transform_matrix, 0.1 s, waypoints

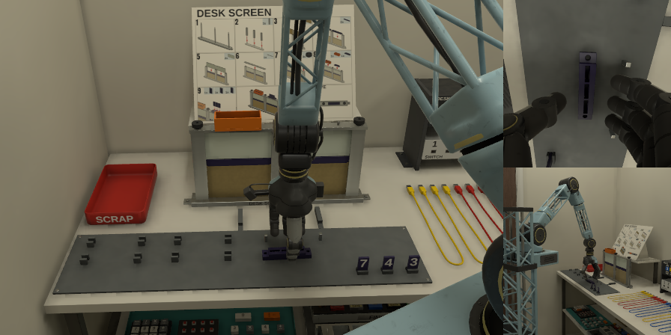R 618 -18 50, 5 -2 -100, 91 -41 5, 54, tips 0 -40 176, 30 38 179, 0 38 178, -30 38 178. Base. Camera -116 449 761, 76 -39 -52, -46 -89 -1
matrix: 0.409 0.911 0.048 0.618 0.913 -0.409 -0.016 -0.018 0.005 0.050 -0.999 0.050; gripper: 0.054; thumb: 0.000 -0.040 0.176; index: 0.030 0.038 0.179; middle: 0.000 0.038 0.178; ring: -0.030 0.038 0.178
base: 0.000 0.000 0.000

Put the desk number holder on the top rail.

matrix: 0.409 0.911 0.047 0.618 0.913 -0.409 -0.016 -0.018 0.005 0.049 -0.999 0.028; gripper: 0.034; thumb: 0.000 -0.029 0.176; index: 0.030 0.030 0.179; middle: 0.000 0.026 0.178; ring: -0.030 0.031 0.178
base: 0.000 0.000 -0.001
